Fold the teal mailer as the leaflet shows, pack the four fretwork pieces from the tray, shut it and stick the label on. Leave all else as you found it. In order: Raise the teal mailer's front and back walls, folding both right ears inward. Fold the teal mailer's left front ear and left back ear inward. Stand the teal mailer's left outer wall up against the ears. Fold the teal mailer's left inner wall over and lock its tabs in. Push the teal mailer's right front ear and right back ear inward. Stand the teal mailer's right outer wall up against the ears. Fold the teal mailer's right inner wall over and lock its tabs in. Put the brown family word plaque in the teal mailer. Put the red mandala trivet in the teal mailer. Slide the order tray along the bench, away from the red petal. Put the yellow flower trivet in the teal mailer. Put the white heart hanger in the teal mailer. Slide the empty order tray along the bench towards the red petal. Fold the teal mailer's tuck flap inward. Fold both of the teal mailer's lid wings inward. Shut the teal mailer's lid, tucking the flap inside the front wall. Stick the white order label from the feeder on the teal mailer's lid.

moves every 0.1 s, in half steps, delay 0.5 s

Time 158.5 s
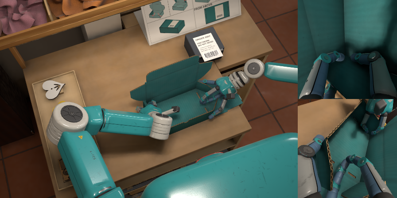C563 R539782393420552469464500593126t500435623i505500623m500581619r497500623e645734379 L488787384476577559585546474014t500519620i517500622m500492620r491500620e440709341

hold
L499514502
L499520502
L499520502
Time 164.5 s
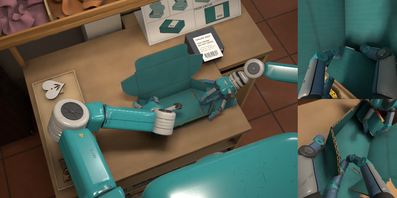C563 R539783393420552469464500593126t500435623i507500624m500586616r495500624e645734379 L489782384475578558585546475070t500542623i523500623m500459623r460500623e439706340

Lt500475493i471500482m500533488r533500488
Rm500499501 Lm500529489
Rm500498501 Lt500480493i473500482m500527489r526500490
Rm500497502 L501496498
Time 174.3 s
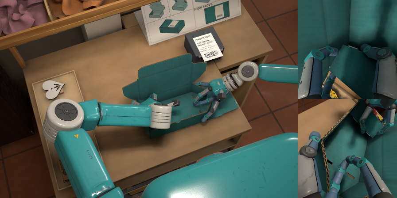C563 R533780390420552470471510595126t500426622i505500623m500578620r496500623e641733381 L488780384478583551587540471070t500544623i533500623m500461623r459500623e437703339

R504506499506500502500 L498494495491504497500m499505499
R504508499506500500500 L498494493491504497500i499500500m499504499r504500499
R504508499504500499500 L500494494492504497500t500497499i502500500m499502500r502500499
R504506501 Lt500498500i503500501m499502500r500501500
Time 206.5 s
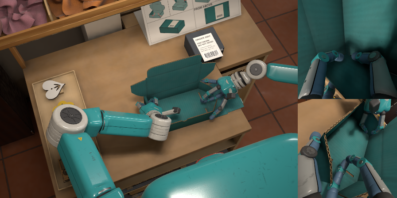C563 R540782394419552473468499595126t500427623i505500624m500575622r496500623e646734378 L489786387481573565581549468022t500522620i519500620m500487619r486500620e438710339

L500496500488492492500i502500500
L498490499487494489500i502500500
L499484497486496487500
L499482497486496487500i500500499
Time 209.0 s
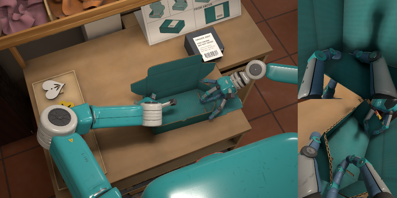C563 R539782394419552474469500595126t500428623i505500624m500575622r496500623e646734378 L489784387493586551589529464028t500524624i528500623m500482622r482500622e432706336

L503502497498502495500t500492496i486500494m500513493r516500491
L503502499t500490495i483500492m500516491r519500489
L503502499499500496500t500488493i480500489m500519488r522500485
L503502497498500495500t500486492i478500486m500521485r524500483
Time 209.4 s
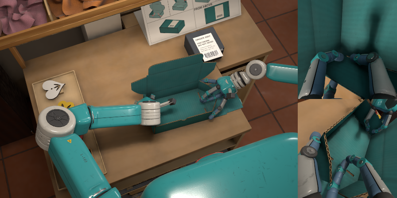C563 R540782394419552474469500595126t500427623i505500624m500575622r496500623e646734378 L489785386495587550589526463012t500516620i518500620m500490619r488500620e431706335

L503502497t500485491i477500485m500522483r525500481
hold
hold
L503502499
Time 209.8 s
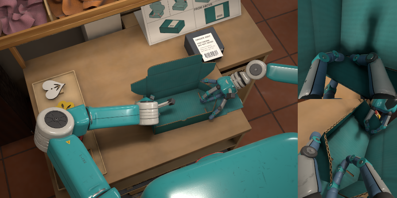C563 R540782394419552474469500595126t500427623i505500624m500575622r496500623e646734378 L489786386497587548590523463011t500515620i517500620m500491619r489500620e430707335

L503506499
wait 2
Rt500495498i502500500m500504498r498500500
Rt500494497
Rt500494497m500504498
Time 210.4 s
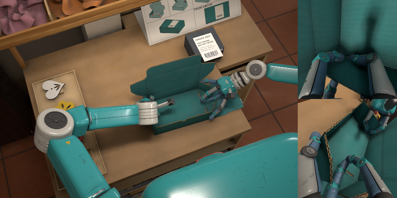C563 R540782394419552474469499595126t500427623i505500624m500575622r496500623e646734378 L489787386498588548590522462010t500515620i517500620m500491619r489500620e430707335

Rt500494497i502500500m500504498r498500500 L503506499499500497500
Rt500496498
Rt500497498
Rt500498499i502500500r498500500
Lt500486492i476500485m499522484
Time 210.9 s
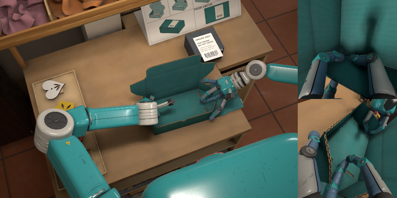C563 R539782394419552474469500595126t500423621i507500624m500578620r494500624e646734378 L489787386498588548590522462010t500515620i517500620m500491619r490500620e430708335

Ri502500500m500501500
Rt500499500r498500500
Rt500498499
Rt500497499 Lt500484490i477500485m500522483
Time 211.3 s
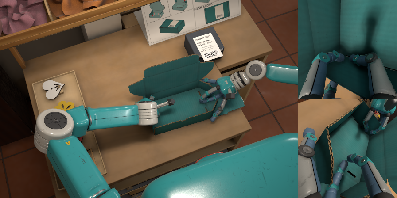C563 R539782394419552474469499595126t500418618i508500624m500581619r493500623e646734378 L489787386499588548590522463010t500515620i517500620m500491619r490500620e430708334

R508496503500502500500t500496498r498500500
R540486518499504502500t500496497i500500499
R570474531499506504500t500499499m500501499
R566464523499506502500t500499499
R547458506501502498500t500499499m500500499
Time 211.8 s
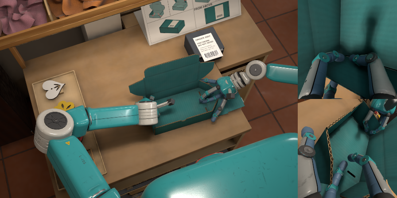C563 R539782394419552474469499595126t500415617i510500624m500582619r491500623e646734378 L489787386499588548590522462010t500515620i517500620m500491619r490500620e430708334

R537456496501500496500t500498498m500499500
R533458490501500496500t500499499
R516464461501504498500t500500501m500499501r501500500
R497470429499508502500t500502502m500499501
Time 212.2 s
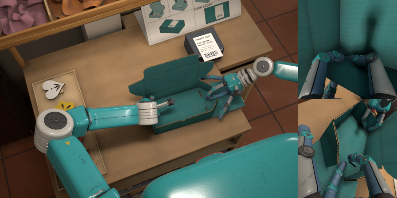C563 R550778398417551477473500596126t500412615i510500623m500582618r490500623e655731374 L489787386498588548590522463010t500515620i517500620m500491619r490500620e430708334

R488474411499508502500t500499500
R488474411499508502500t500499499m500501500
R488474411499510504500t500499499e517454495
R485476414499510504500t500499499e504454506
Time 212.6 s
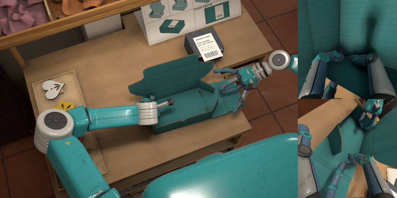C563 R557770396418553478473499596126t500410613i510500623m500582618r489500623e662723371 L489787386499588548590522463010t500514620i517500620m500491619r490500620e430708334

R470484433e487484519
R456494451499500502500e472526526
R447500456499500504500e468566520
R442502454499500504500
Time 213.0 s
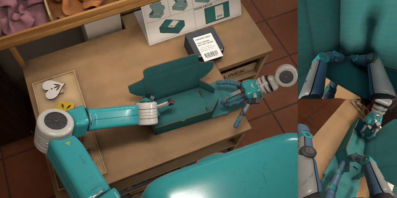C563 R555764378416552483480499598126t500410614i510500623m500582619r490500623e667714368 L489787386499588548590522463010t500514620i517500620m500491619r490500620e430708334

R440502454
R439502456499502502500
R429506454499502504500
R416512456501500504500
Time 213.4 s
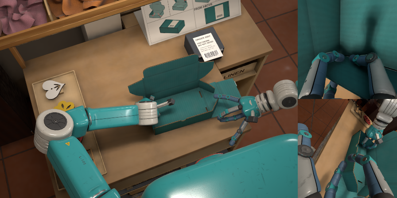C563 R548762364415550485483499598126t500409613i510500623m500582618r490500623e662718372 L489787386499588548590522462010t500514620i517500620m500491619r490500620e430708334

R406514459501500504500
R404516458499500504500
R417516465499500504500e407560487
R440512477e433534492
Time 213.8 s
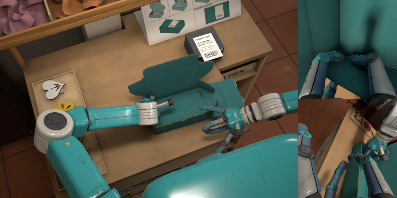C563 R534763354413548485483500599126t500409613i510500623m500582619r490500623e650741373 L489787386499588548590522463010t500514620i517500620m500491619r490500620e430708334

R456510487e449520493
R458510487
R467506491
hold
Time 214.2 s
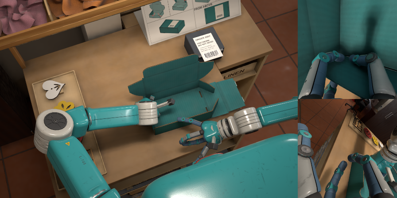C563 R514766344412545485483500599126t500409613i510500623m500582619r490500623e627759371 L489787386499588548590522462010t500514620i517500620m500491619r490500620e430708334

hold
hold
R500498500
R497500501
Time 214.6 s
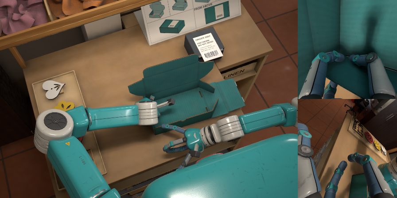C563 R503769341412544485483500599126t500409613i510500623m500582619r490500623e618763370 L489787386499588548590522462010t500514620i517500620m500491619r490500620e430708334

R491504507500498500500 L501506498497500501500
R487506514500496500500 L501506496496500505500
R488506521 L503506497497500508500
R492506523 L503506497497500508500
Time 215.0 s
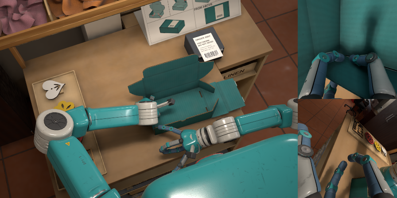C563 R503769341412544485483500599126t500409613i510500623m500582619r490500623e617763370 L489787386499588548590522462010t500514620i517500620m500491619r490500620e430708334

R495506513
R499506504
R500506500
R500506500m500501499
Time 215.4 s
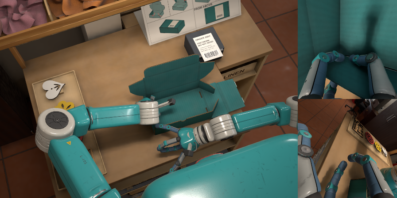C563 R500771344412544483481500598126t500409613i510500623m500582619r490500623e616761372 L489787386496588547589525462010t500514620i517500620m500491619r490500620e431708336

R500504500500500500500m500501499
hold
hold
R500498500499500502500
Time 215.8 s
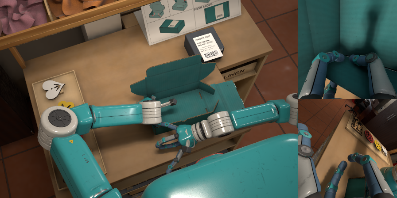C563 R500772346412544483481500598126t500409613i510500623m500583618r490500623e616760372 L489787386494588547589526462010t500514620i517500620m500491619r490500620e432708336

R501498498495498513500
R501496498493496527500
R503494499493494533500
R503494499493494532500
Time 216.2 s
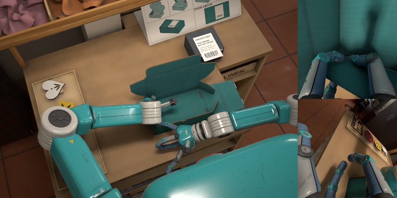C563 R500773346412544484481499598126t500409613i510500623m500584617r490500623e616760372 L489787386494588547589526462010t500514620i517500620m500491619r490500620e432708336

R500500500495498520500m500500499
R499506502m500501500
hold
hold
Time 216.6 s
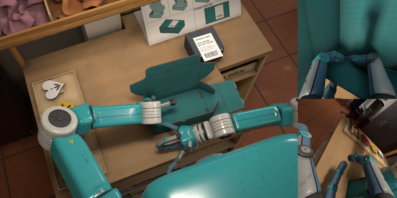C563 R500772346406528480479499598126t500409613i510500623m500585617r490500623e621762370 L489787386494588547589526462010t500514620i517500620m500491619r490500620e432708336

Rm500499500
hold
Lt500487492i479500487m500521485r522500483
Lt500489494i482500490m500518488r519500487
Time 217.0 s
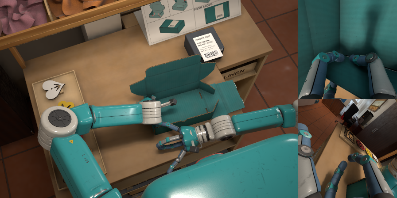C563 R500772346404519479478499598126t500409613i510500623m500585617r490500623e623762369 L489787386494588547589526462010t500514620i517500620m500491619r490500620e432708336

Lt500491495i485500492m500515490r517500489
Lt500492496i487500494m500513492r515500491
Lt500493497i488500495m500512493r514500492
Lt500494497i489500495m500511493r513500492
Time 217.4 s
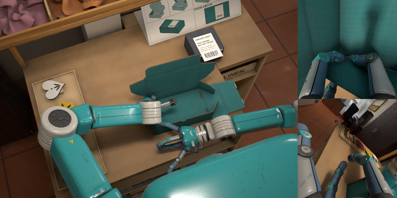C563 R500772346404519479479499598126t500409613i510500623m500585617r490500623e623762369 L489787386494588547589526462010t500514620i517500620m500491619r490500620e432708336

Li490500495m500510494r512500493
R499498497496498499500 Lt500494497r511500493
R499488497484498492500 Li491500496m500509495r511500494
R499482497475500487500 Lt500495497
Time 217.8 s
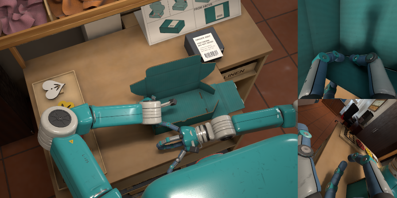C563 R500772346404519479478499598126t500409613i510500623m500585616r490500623e623762369 L490787386494588547589526462011t500515620i517500620m500491619r490500620e432708336

R499494497480500491500m500499501 Lr510500494
R499510497
R500520500m500499501
R502524501 Lm500508495
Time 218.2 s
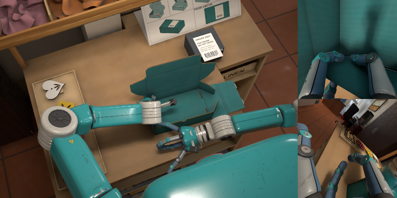C563 R500771346405520478478504597126t500409613i510500623m500586616r490500623e622761370 L490787386494588547589526462011t500515620i517500620m500491619r490500620e432708336

R502522501 L501504498
hold
R500520500 L501504498498500499500
hold
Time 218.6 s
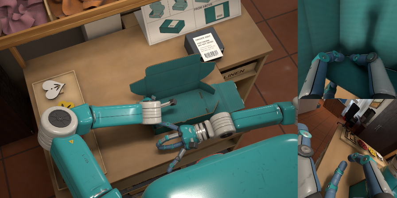C563 R499770346405521476478510597126t500409613i510500623m500587615r490500623e622761371 L489787386494588547589526462011t500515620i517500620m500491619r490500620e432708336

hold
R500524500 Lr509500496
R500528500
R502528501
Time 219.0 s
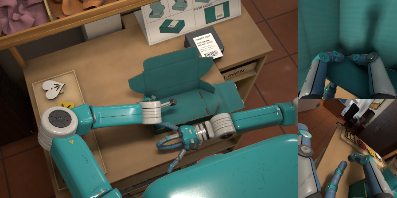C563 R500771346405520477478508597126t500409613i510500623m500587616r490500623e622761370 L489787386494588547589526462011t500516620i517500620m500491619r490500620e432708336

hold
hold
hold
R500542500
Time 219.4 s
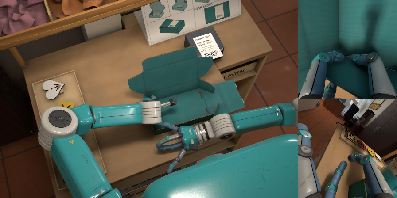C563 R499771346405520477478506597126t500409613i510500623m500587616r490500623e622761370 L489787386494588547589526462011t500516620i517500620m500491619r490500620e432708336

R500556500
R504558501
hold
Rm500497502 Li490501495m501507496r509501494
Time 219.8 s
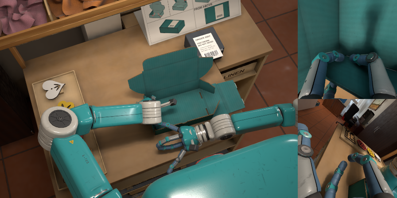C563 R500772346405520477478505597126t500409613i510500623m500587616r490500623e622761370 L489787386494588547589526462011t500516620i517500620m500491619r490500620e432708336

hold
R501528496t500501501
R503506497m500499501
R508482496e502474524
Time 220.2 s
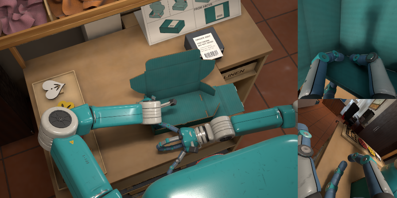C563 R500775346405521479479503598126t500409613i510500623m500589614r490500623e622762369 L489787386494588546589526462011t500516620i518500620m500491619r490500620e432708336

R506474496e503476522 Li490501495m501507497r509501495
R503472497e501486511 Li490501496m501507497r509501496
R499474497e499494504 Li490501496m501507497r509501496
R499476497e497496503 Li490501495m501507496r509501495
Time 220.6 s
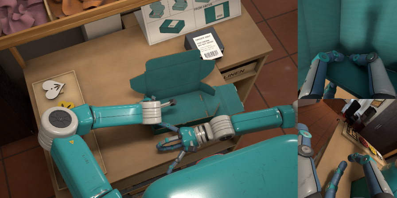C563 R500775347405524478479506598126t500410613i510500623m500589614r490500623e622762369 L489787386494588546589526462011t500516620i518500620m500491619r490500620e432708336

R499484497m500499500e499498502 Li490501495m501507496r509501495
Li490502495m501507496r509501495
Li490502495m501507496r509502495
Li490502495m501507496r509502495
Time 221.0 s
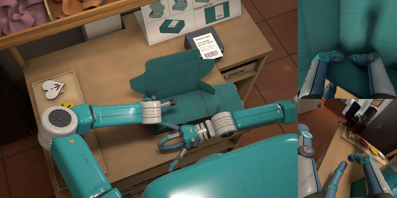C563 R500769346406523476478513597126t500410614i510500623m500588615r490500623e622759372 L489787386494588546589526462011t500516620i518500620m500491619r490500620e432708336

Li503500499
Lm500506497r506500497
Li503500499
Li503500499
Li503500499
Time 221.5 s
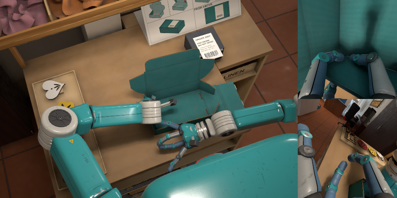C563 R500768346406522476478513597126t500410614i510500623m500587615r490500623e622759372 L490787386494588546589526462011t500516620i518500620m500491619r490500620e432708336

Li503500499
Li504500500m500505498r504500498
hold
hold
